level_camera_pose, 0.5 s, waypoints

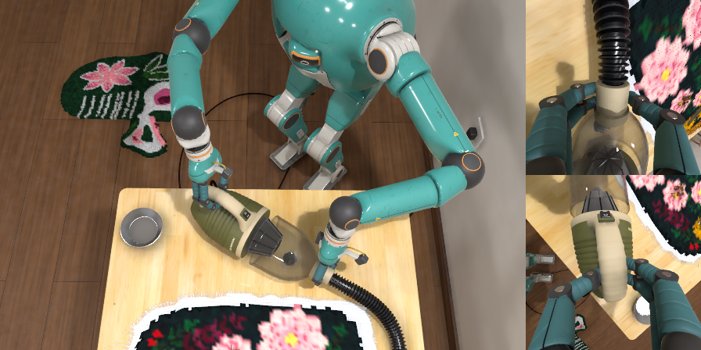R -112 1175 501, 20 92 -33, -57 -17 -81, 16, tips 0 -17 144, 12 18 146, -12 16 146. L 144 1282 342, -13 94 -32, -50 -34 -80, 34, tips 0 24 145, 12 -27 146, -12 -27 146. Camera 1354, 0 90 43, 100 0 0
R472794375520592467443483419016t500500500i500500500m500500500 L536821335487594468450466420034t500500500i500500500m500500500

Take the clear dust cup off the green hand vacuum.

R472793375520592467443483419002t500525487i500478491m500482492 L548821323478594473454466418020t500473488i500523493m500523493
